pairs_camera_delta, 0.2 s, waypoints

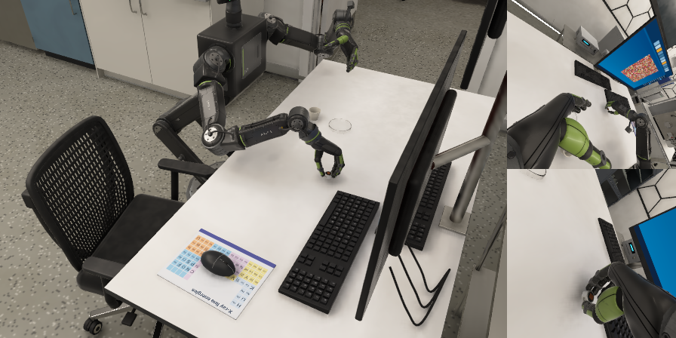R 250 12 1506, 4 94 35, 99 -9 12, 18, tips 15 30 124, 21 64 125, 4 63 126, -12 57 122, -28 59 109. L 318 -424 1692, -62 65 -44, -77 -61 17, 96, tips 15 12 123, 21 -106 124, 4 -106 125, -13 -107 122, -28 -104 102. Camera 994, 0 -77 -63

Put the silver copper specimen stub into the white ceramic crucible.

R: position x=+0 y=-39 z=+6 rotation rx=+0.0 ry=-4.5 rz=-3.9 grip=-15 thumb thumb_x=+1 thumb_y=+9 thumb_z=-2 index index_x=+0 index_y=-6 index_z=-2 middle middle_x=+0 middle_y=-5 middle_z=-2 ring ring_x=+0 ring_y=+1 ring_z=+0 little little_x=+0 little_y=+0 little_z=+0 | L: position x=+0 y=+0 z=+0 rotation rx=-0.1 ry=+0.0 rz=+0.0
